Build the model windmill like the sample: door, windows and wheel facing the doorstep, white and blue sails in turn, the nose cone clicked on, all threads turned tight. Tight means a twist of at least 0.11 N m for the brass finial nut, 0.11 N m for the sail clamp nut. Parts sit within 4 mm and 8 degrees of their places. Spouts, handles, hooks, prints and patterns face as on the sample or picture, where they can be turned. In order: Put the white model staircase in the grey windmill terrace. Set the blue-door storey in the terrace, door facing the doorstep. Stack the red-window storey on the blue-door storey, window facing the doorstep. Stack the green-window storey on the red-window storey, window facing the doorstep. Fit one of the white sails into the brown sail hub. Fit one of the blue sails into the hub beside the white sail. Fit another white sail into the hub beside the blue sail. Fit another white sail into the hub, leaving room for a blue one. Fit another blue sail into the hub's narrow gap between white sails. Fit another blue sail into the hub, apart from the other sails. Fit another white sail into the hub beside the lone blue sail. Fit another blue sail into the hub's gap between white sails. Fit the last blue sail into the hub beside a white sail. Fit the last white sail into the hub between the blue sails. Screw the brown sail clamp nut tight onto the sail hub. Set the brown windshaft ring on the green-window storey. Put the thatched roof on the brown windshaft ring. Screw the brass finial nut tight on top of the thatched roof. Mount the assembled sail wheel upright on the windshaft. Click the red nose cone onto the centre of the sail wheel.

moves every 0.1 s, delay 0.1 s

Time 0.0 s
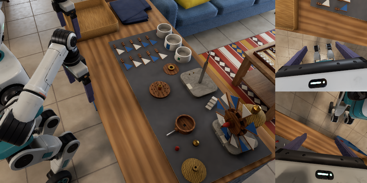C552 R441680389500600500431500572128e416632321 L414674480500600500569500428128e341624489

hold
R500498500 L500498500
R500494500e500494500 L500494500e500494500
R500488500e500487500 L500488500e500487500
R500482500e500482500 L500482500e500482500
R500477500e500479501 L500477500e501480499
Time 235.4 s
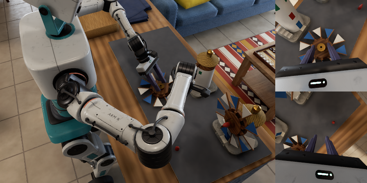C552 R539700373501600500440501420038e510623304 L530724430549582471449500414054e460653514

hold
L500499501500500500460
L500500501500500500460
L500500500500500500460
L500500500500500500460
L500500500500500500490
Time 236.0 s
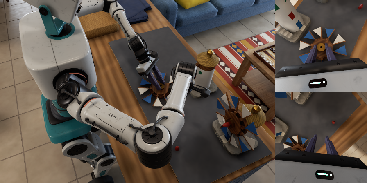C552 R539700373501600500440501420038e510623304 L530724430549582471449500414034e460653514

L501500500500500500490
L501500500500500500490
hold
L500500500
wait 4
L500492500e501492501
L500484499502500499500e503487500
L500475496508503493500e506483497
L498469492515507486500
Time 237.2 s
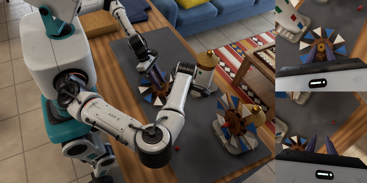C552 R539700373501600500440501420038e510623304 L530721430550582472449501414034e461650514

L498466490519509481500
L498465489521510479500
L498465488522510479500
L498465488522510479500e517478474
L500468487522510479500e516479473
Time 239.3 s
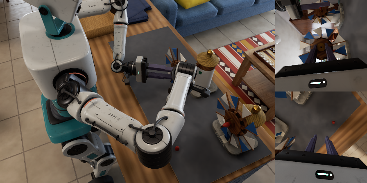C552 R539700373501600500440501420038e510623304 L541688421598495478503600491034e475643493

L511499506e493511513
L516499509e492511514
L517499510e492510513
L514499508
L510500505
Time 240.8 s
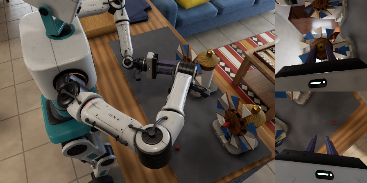C552 R539700373501600500440501420038e510623304 L555688427597495478503600491034e471647500

L514499507e496508505
L509499505
L505500503
L501501501
hold
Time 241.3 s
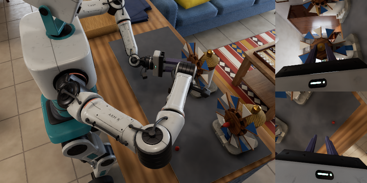C552 R539700373501600500440501420038e510623304 L562688430597495478504600491034e470649502

hold
L499501500500500500522
hold
hold
hold
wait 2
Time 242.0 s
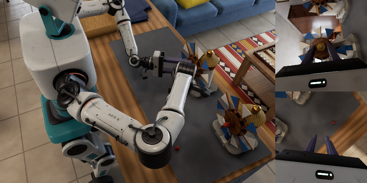C552 R539700373501600500440501420038e510623304 L561689430597494478504600491056e470650501

R500500499500500501496 L499500500
R501498494501499503500 L493500502
R502498487504497507500 L486500503
R503506478507496513500 L478497504500500501500
R504516471510495517500 L476491505498501502496
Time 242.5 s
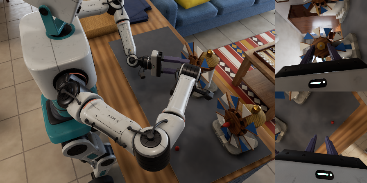C552 R540699370495600503442500419034e508625302 L558689431597494478504600491056e469650503

R505529469511494518500 L486475504494503504500e489476519
R505538470511494518500e499509498 L498459502491505507500e488462518
R505540472511494517500e509516508 L505452501490506509500e485457518
R505536474510495515500e514521513 L506451500490506509500e483458515
R503528480507496511500 L506450500490506509500e481460513
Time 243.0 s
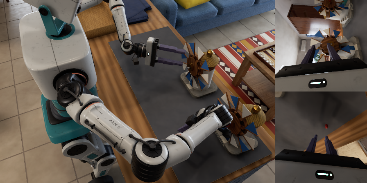C552 R542715354461590521451499413034e508634300 L552673433596502472492598480052e462636513

R503517487504497506500 L505450500490507509500e479462511
R501508494502499503500 L504449501489506508500e479463508
L505450501489506508500e480464503
L505450500490506509500
L506451500490506510500
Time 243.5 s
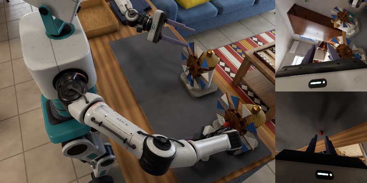C552 R543724347449582527454500411034e513639305 L555645433591511460472589463052e451614518

L511457502488507512500
L517469505485508516500
L523496507484507520500
L526523508485506522500
L524540509487505522500
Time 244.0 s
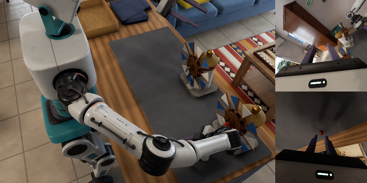C552 R543724347449582526454500411034e512639305 L563627435580524444444565448052e446596510

L521546509488504521500
R500500500 L520547508489504520500e532527486
L520547507489504519500e534538488
L519545507490503519500e532545488
L517540507491503517500e530550484
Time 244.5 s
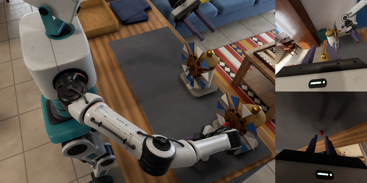C552 R543724347450582526454500411034e512639304 L576651440561538430421524444052e463607500

L513530506493502513500e523544483
L509520504496501508500e515532485
L505509503498500504500e508517490
Le501506498
hold
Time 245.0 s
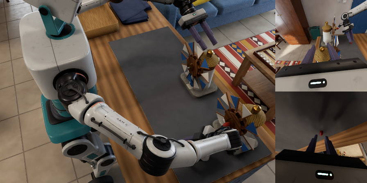C552 R543724347449582526454500411034e512639305 L582666442549542424416499446052e474628492

hold
hold
hold
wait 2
L501499500
hold
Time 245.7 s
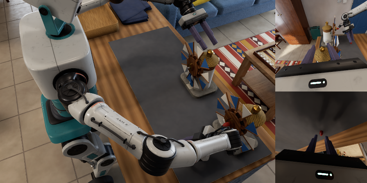C552 R543724347449582526454500411034e512639305 L582666442549542424416500446052e474628492

hold
hold
R498507502 L501505499
R496514503 L502510496
R495516503500499500500 L504514494
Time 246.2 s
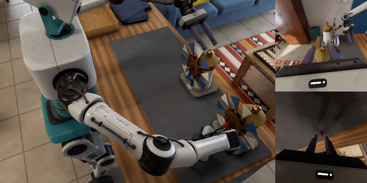C552 R542726348449582526454500411034e513640305 L582667442549542424416500446052e474629492

R495514502 L505515493
R497508501 L504513494
L503509495
L501505497
R501500500
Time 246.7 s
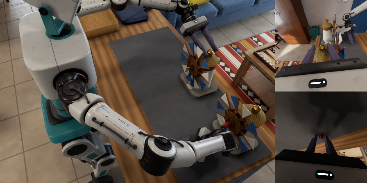C552 R541731349449582526455500411034e513642305 L584674438549542424416500446052e477634488

hold
R500500500500500500466 L500500500500500500460
L500500500500500500460
R500500500 L500500500500500500460
hold
L500500500500500500467
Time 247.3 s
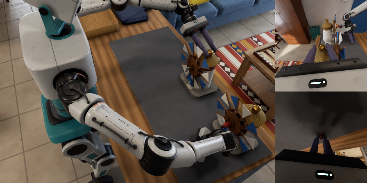C552 R541731349449582526455500411017e513642305 L584674438549542424416500446033e477635488

hold
hold
hold
R500499500
R500493500
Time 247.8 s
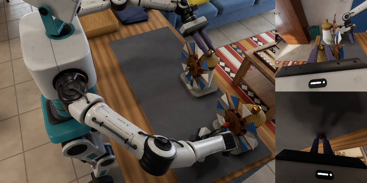C552 R541731349449582526455500411017e513642305 L584674438549542423416500446027e477635488

R500485501499499500500
R496475506496496497500
R493466512493492494500
R491461516490489491500
R490459518489487490500
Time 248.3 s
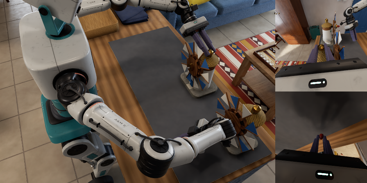C552 R539720351452586518460497408017e511636303 L584674438549542423416500446027e477635488

R490459520489486490500
R491461522489485489500e507474516
R494468526490485486500
R498476530491484484500
R501485533493484483500
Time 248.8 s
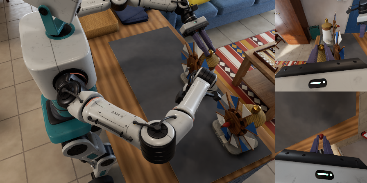C552 R534698363474596488484483403017e513623308 L584674438549542423416500446027e477635488

R504493536495485482500
R506498537497485481500
R507499538497484481500
R506499539497484481500e507483541
R506499539497484481500
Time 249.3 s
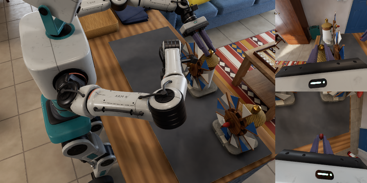C552 R537694383515596475506474404017e519613327 L584674438549542423416500446027e477635488

R507498538497484481500
R506498538496484481500
R506498539496484481500
R508497540497484481500
R511497538499484481500
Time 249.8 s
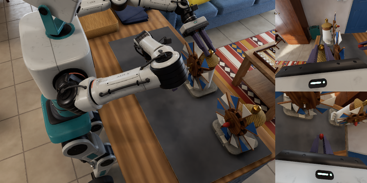C552 R540693405556580478523460411017e521607354 L584674438549542423416500446027e477634488

R515497535501485481500e493499533
R519498531502485482500e494500525
R521498527503486484500
R517499519503489488500
R512499511502493493500
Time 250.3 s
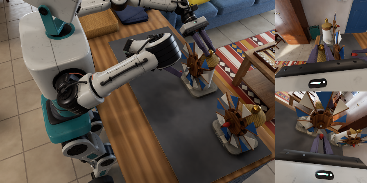C552 R549691424583555499532451419017e518608371 L584674438549542423416500446027e477634488

R506499505501496497500
hold
R501500500
hold
hold
